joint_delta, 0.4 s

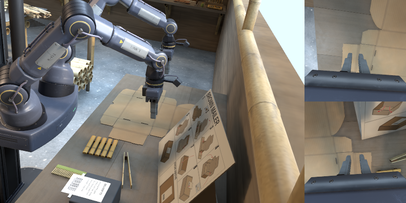R joints -22 45 3 81 -28 60 42, 537 -32 112, 11 -1 -99, -5 -100 1, 23. L joints 12 31 -6 75 -16 64 -14, 541 389 137, 10 -1 -100, -4 -100 0, 17. Torso joints 441. Base. Camera 605 -1067 691, -7 89 -45, 98 15 13

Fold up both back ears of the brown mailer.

R507566459545459355547477 L515587503519499358508483 B500500500
